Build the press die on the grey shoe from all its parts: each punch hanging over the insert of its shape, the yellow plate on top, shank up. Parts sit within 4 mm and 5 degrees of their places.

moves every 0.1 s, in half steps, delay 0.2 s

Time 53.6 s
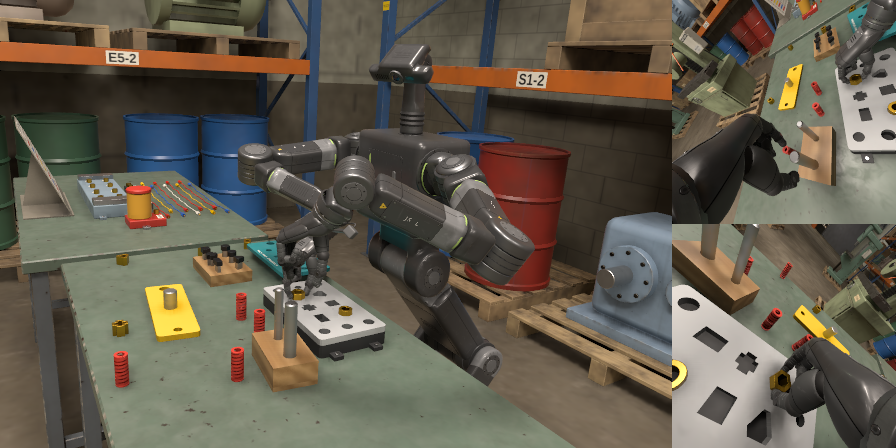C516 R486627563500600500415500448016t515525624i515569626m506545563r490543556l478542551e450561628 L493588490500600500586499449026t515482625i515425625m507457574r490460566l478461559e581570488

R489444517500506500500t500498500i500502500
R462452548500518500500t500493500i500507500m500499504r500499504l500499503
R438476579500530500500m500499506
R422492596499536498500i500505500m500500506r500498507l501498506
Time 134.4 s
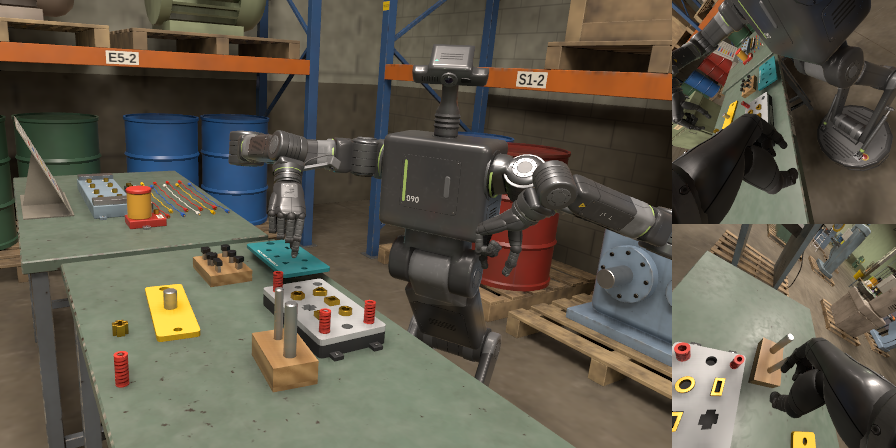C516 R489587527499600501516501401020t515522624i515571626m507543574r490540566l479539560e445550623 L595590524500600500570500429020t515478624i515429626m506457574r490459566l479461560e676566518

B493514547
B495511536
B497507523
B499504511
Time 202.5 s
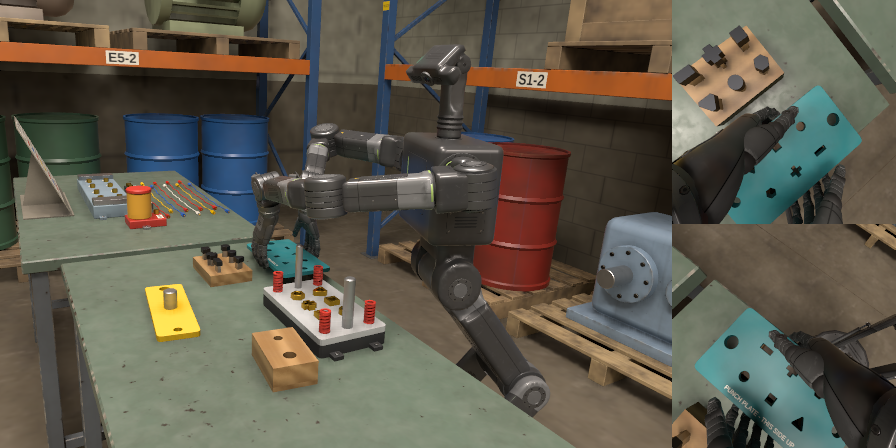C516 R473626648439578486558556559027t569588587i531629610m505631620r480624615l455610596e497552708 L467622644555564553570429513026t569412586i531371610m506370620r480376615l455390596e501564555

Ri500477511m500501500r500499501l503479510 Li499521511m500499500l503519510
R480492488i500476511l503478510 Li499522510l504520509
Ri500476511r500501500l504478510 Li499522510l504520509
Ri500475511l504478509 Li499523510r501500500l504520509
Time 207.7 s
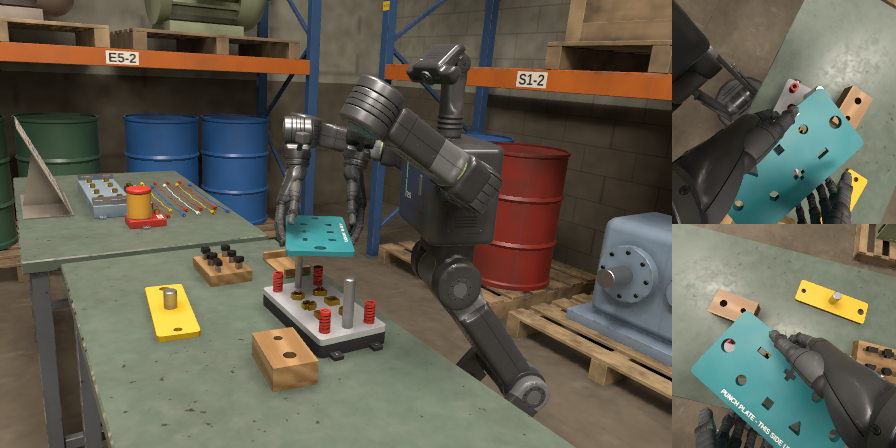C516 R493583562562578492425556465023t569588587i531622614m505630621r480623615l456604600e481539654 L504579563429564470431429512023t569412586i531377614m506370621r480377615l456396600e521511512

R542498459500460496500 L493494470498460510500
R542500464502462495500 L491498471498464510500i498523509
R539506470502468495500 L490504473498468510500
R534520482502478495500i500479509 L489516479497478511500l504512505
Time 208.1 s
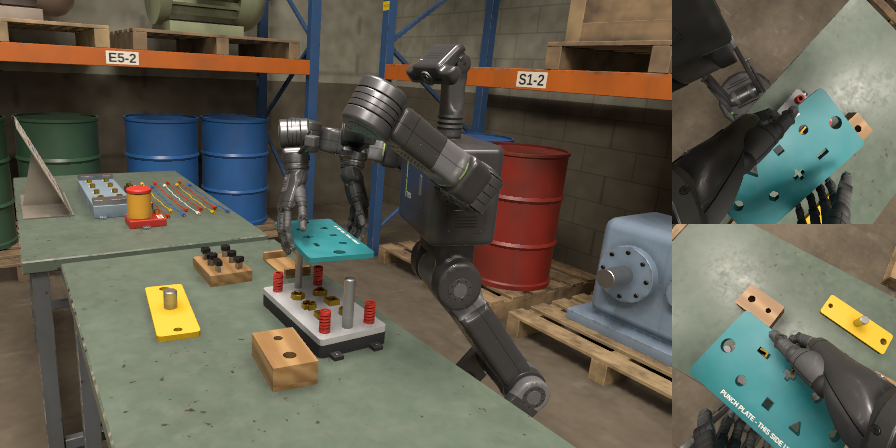C516 R496583554562578506435556448023t569588587i531622614m505630621r480623615l456604600e482541645 L506580558439564454430429496023t569412586i531378614m506370621r480377615l456396600e522511511

R530532493502486495500 L487526484496486509500
R527536504502492495500 L485530492
R525532509 L484528495
R524518510 L484514495
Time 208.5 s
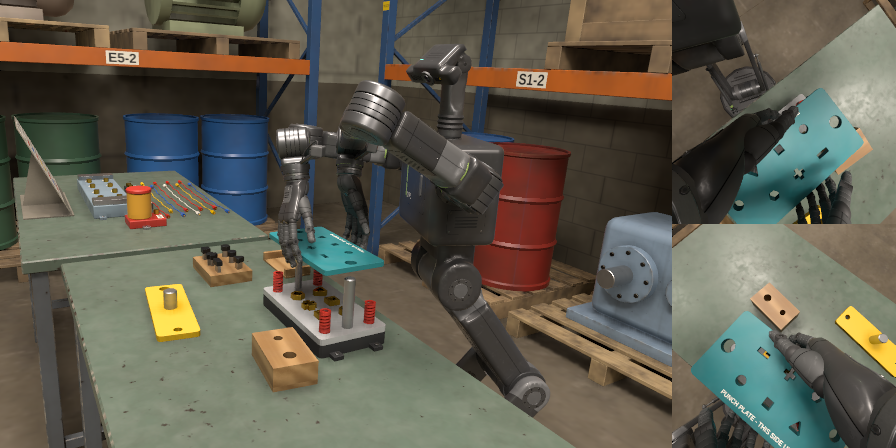C516 R498589549561578515443556440023t569588587i531623614m505630621r480623615l456604600e483546637 L507586555445564446431429486024t569412586i532377614m506370621r480377615l456396600e521514510

Li497524510
R524498507i499478508 L485494492
Ll502512505
hold
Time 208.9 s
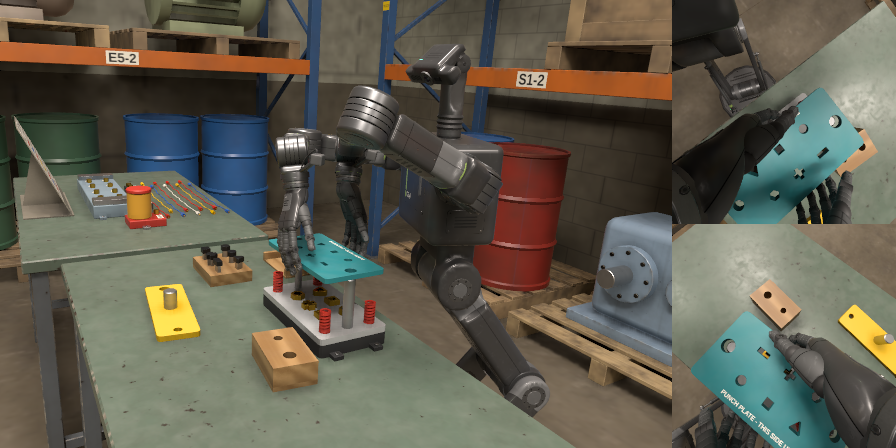C516 R498592549561578515443556439023t569588587i531622614m505630621r480623615l456604600e483547637 L507588555445564446431429486024t569412586i531377614m506370621r480377615l456396600e520515510

hold
R527500513 L482496496497498511500
R530504518504500495500i500479508 L482498496496498514500
R531506515l504486505 L482502496496500514500l503512506
R529506512 L481502494i497526510
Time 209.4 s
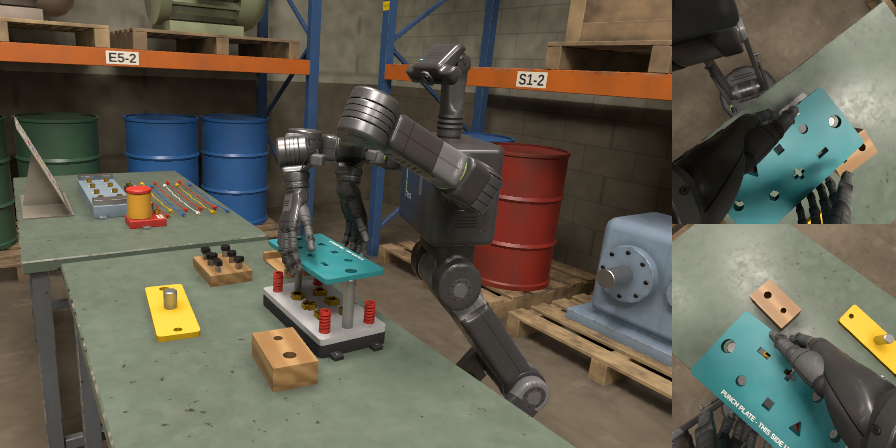C516 R498592549561578514443556440023t569588587i531622614m505630621r480623615l456604600e483547637 L507589555445564446431429486024t569412586i531377614m506370621r480377615l456396600e520516510

R528508510 L482502492
R525508509 L482502492i497527510
Rl503485507 Ll503514507
R526502511l503485507 Li497528510l503515507
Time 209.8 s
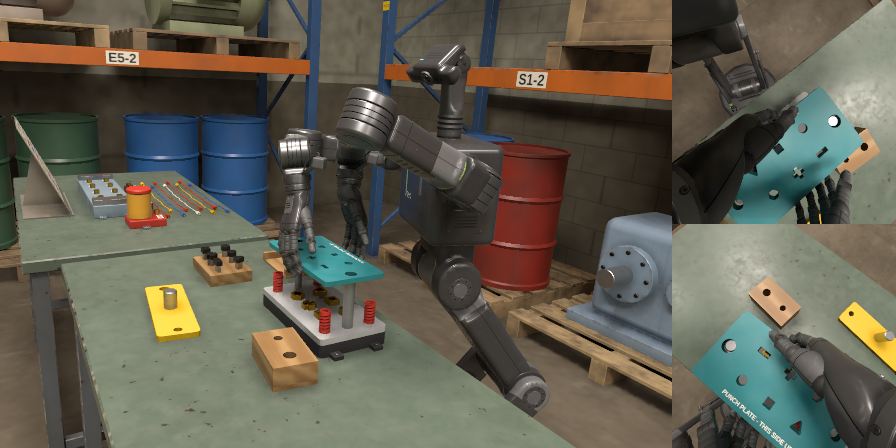C516 R498594550561578514442556440024t569588587i531623613m505630621r480623615l456605599e483548638 L507591555444563446432428486024t569412586i531376613m506370621r480377615l456394599e519517510

R528500510l503484507
Ri500477509l504484507 Li498528510
R528502510 L480496492l504515506
R528516510l504483507 L479510491e499500503
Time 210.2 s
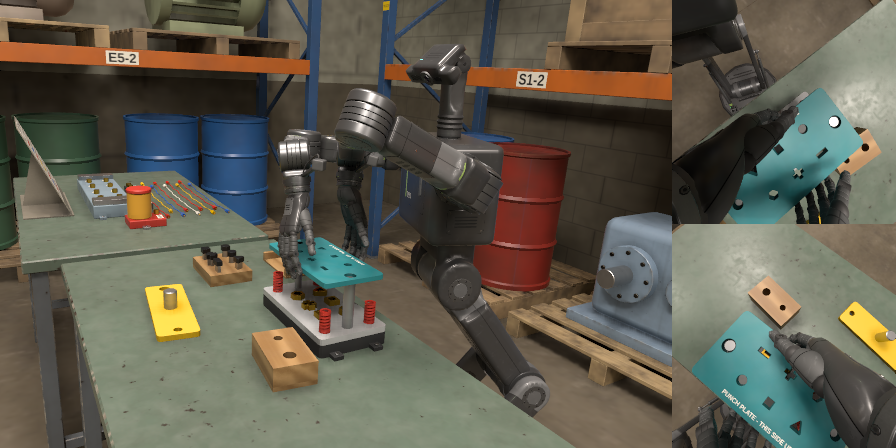C516 R498595550561578514442556440024t569588587i531623613m505630621r480623615l455605599e483548638 L507591555444563446432428486024t569412586i531377614m506370621r480377615l455395600e519517511

R528532510505498493500l504483508 L479524491495498512500
R528540510i500476510 L479532491
R528542510 L477534492
R528538510502500492500l504482508 L477532492i497528510
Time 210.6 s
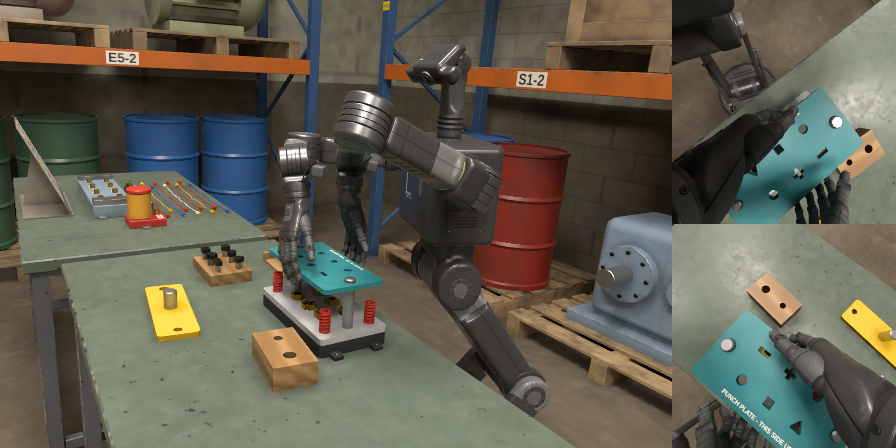C516 R498600550561578515442556441024t569588587i531624613m505630621r480623615l456606599e483551637 L507597555444563446432428486024t569412586i531377614m506370621r480377615l456395599e517519512

R529534512 L477528492
R528526510i500475510l504481508 L477520492l503515506
R528520510 L477512492
R528516510i500474510l505480507 L477508492l503516507
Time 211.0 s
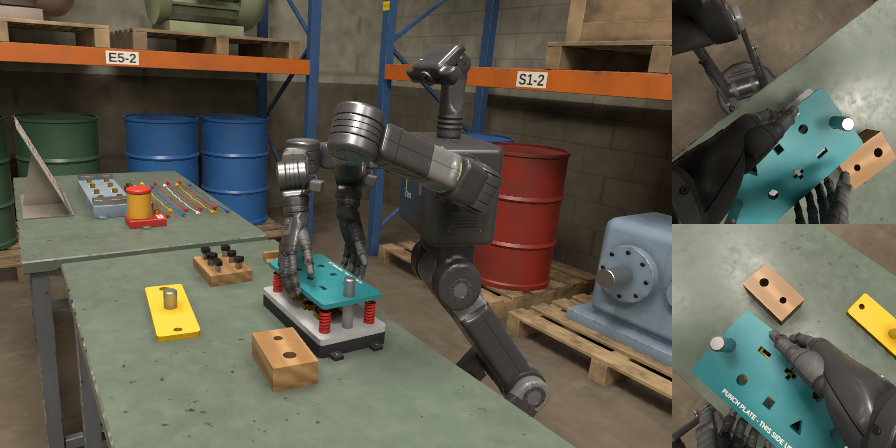C516 R498607550562577514442557441024t569588587i531624614m505630621r480623615l456606599e483555638 L507604555445563446432428486024t569412586i531377614m506370621r480377615l456395599e514523513

R530516509 L479508491
L477504492
R531504511i499475509
Rl504482507
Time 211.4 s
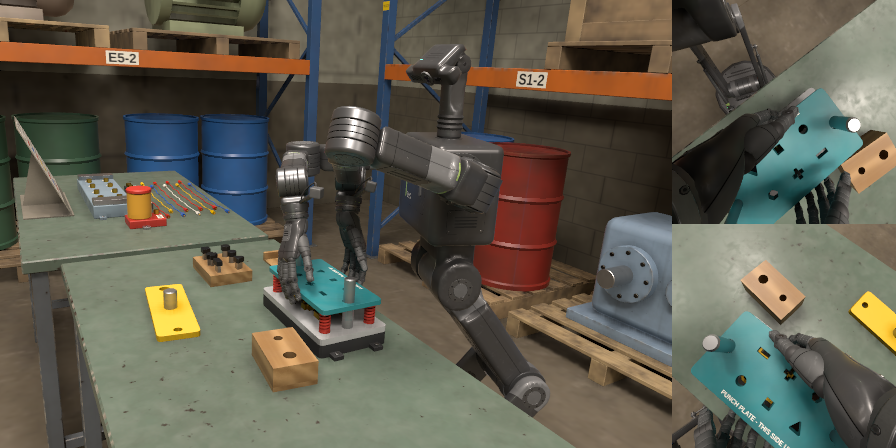C516 R498610550561578514442556441023t569588587i531622615m505630621r480623615l456603600e483557638 L507606555445563446432428486024t569412586i531377614m506370621r480377615l456396600e513525513

L476494490495498512500
Ri499476508
R528504510 L479494491
R515502503503498494500l504483507 L493494499496498509500
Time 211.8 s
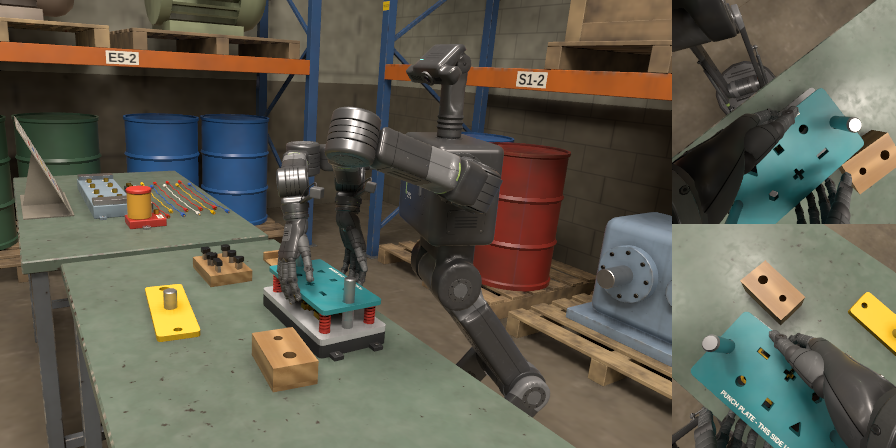C516 R498610550561578513442556441023t569588587i531622615m505630621r480623615l456603600e483557638 L507607555445564446431429486024t569412586i531377614m506370621r480377615l456396600e513525513

R503502496503498496500i499477508 L507492505498500505500
R491500491501498497500i499480507 L516482509499500503500
R485492490500498500500i499485505l503491503 L517468511500500500500i497520506
R489470492i499491503l501497501 L516444512i498513503l501502500
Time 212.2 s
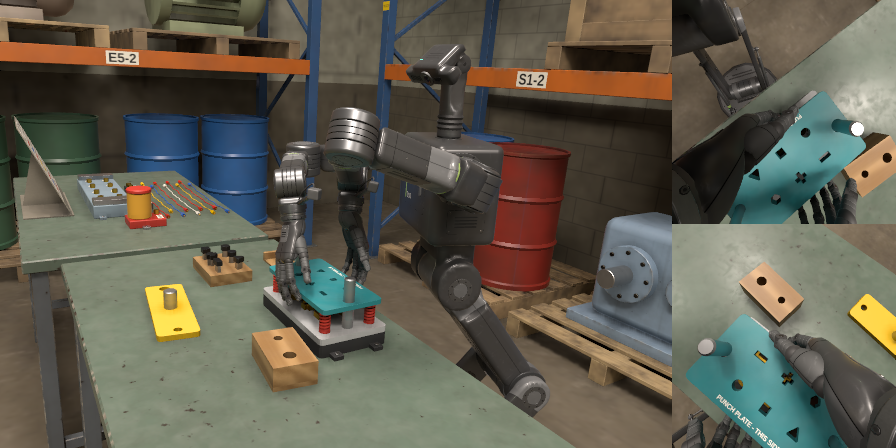C516 R495610548561578514442556440018t569588587i531611619m505630621r480623615l458593605e483557636 L510606557445565447431429485018t569412586i530389620m506370621r480377615l458407605e513525514

R494446497500500500500i499497501l499504499 L517424511i501493498l498490496
R489430497i499502499l497513495 L526412515i502481494l497486494e529442503
R483420493i501516494l497513494 L534414521i503479492e528440510
R476420488i501518493l498510495 L531430520i502485494
